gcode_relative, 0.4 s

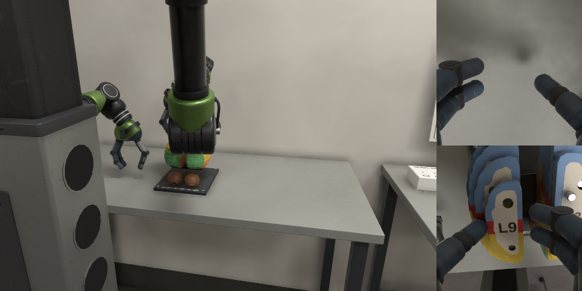R 479 -64 154, -1 -2 -100, 1 -100 2, 39, tips 0 -29 145, 12 27 147, -12 27 147. L 442 99 52, 0 0 -100, 0 -100 0, 47, tips 0 33 146, 12 -31 146, -12 -31 146. Base. Camera -474 -390 452, 93 19 -32, 20 -98 0

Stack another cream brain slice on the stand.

T1 G91 G1 X0.2 Y0.0 Z36.3 A0.8 B-0.3 C0.0 S41.9
T1 M100 (thumb) 0.0 1.4 -0.2
T1 M100 (index) 0.0 1.5 0.0
T2 G91 G1 X0.0 Y0.0 Z0.0 A0.0 B0.0 C0.0 S47.2
